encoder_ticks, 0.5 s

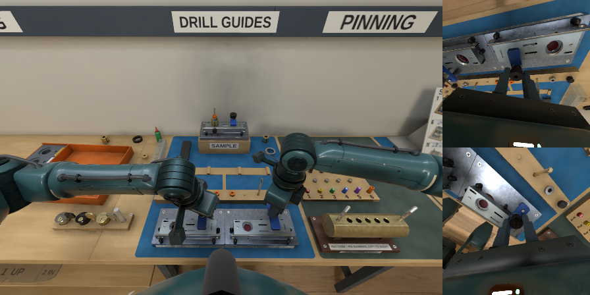R joints 72 44 -86 118 75 -88 -160, 378 -147 92, 0 1 -100, 81 -59 0, 27. L joints 69 33 -88 124 54 -85 68, 376 54 91, 27 -12 -95, 39 92 0, 27. Torso joints 460. Base. Head 0 41. Camera 114 0 545, 75 0 -66, 0 -100 0
2871,2550,1065,3393,2899,1048,231,27,2833,2418,1042,3457,2661,1080,2822,27,460,0,0,2048,2049,2519

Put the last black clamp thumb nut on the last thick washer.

2871,2550,1064,3392,2897,1047,231,17,2832,2418,1040,3458,2659,1081,2824,42,460,0,0,2048,2047,2517
